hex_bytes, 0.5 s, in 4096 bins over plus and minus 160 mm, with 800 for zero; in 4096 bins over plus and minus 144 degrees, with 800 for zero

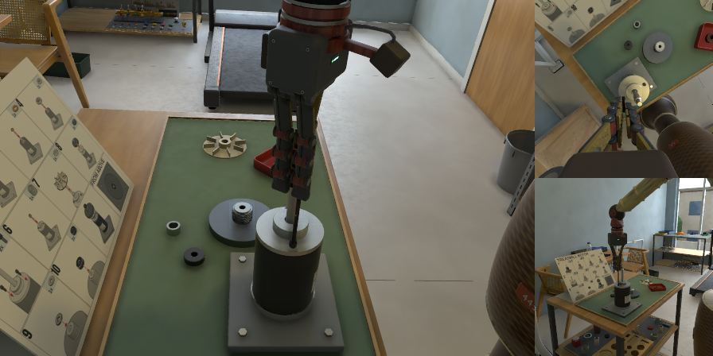R 52 308 441, 0 100 0, 50 0 87, 4. Base. Camera 568, 4 57 82, 100 -6 0

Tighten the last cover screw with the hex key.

80181B7A480080184CFFD800800800
